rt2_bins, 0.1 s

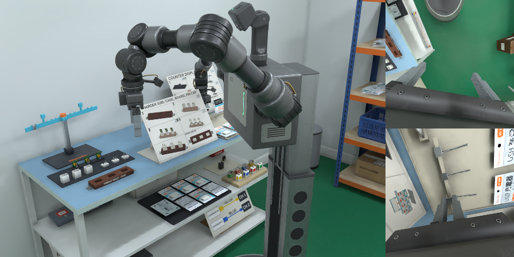R 62 -816 870, -1 1 -100, -50 86 1, 13. L 545 204 1231, 0 0 -100, 0 100 0, 110. Base. Camera 639 1410 1703, -21 -90 -38, -97 23 -2

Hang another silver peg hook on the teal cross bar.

0 134 128 140 128 128 124 255 128 128 128 128 128 128 0 128 128 128
